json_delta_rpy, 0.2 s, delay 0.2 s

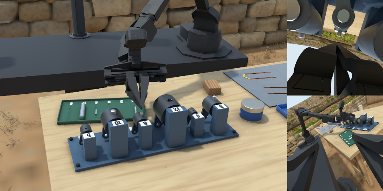R 262 -272 197, 36 93 -8, 91 -36 -20, 66. L 583 99 107, 94 -6 -34, 5 100 -1, 0. Camera 1215 -41 480, -86 20 -48, 22 97 1

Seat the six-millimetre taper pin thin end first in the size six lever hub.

{"left": {"rotation": {"roll": 0.2, "pitch": -0.1, "yaw": -0.1}}}
